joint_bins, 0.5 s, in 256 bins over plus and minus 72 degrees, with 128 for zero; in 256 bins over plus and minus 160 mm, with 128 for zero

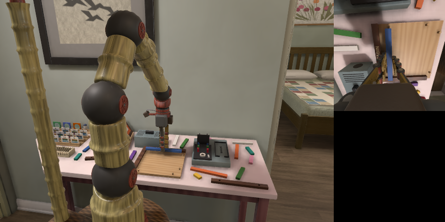R joints -8 -3 31 107 0 45 84, 482 67 55, 0 0 -100, -97 -25 0, 17. Torso joints 26. Base. Camera -419 -391 596, 85 41 -33, 43 -90 -1

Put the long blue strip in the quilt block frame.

128 129 130 129 128 124 127 21 128 128 128 128
